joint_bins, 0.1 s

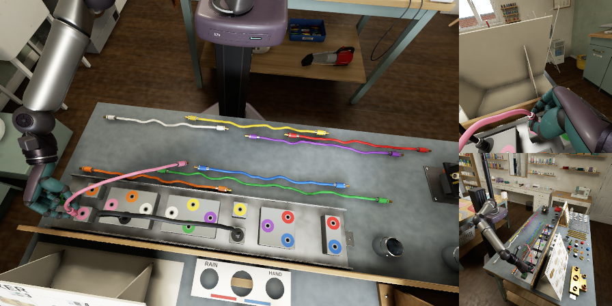R joints 62 89 56 48 -2 29 -19, 708 -347 947, 39 61 -70, 84 -54 0, 3, tips 12 33 124, 17 58 125, 7 45 63, -10 43 56, -22 43 51. Torso joints 802. Base. Camera 747 74 1506, -41 -4 -91, -12 99 1

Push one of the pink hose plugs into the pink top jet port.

128 128 128 128 128 128 128 0 128 131 126 128 126 127 128 128 128 128 128 128 128 128 128 128 128 128 128
